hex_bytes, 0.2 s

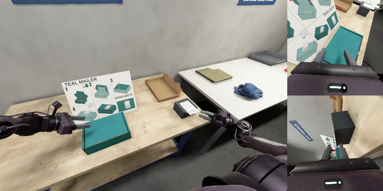R 378 553 447, -85 7 52, 4 100 -8, 27. L -310 480 335, 55 65 51, 71 -5 -70, 60. Base. Head -21 41. Camera 633, 0 66 75, 100 0 0

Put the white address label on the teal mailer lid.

7FF8218E6800800800C0D80080080080080080073B800800800800800
